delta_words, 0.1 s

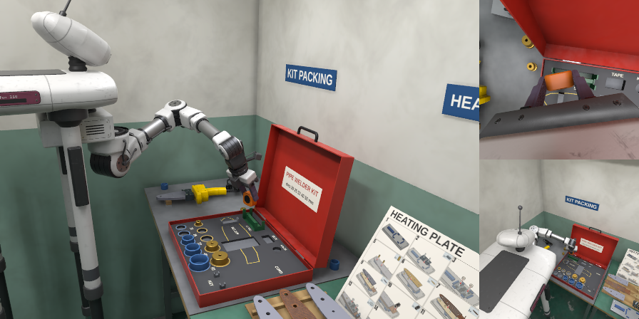R 45 546 1280, 32 90 29, 67 0 -74, 49. Base. Camera 676, 0 30 95, 100 -1 0

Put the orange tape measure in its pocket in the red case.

R right 23 down 2 near 54 cw 8 close 9 B500500500
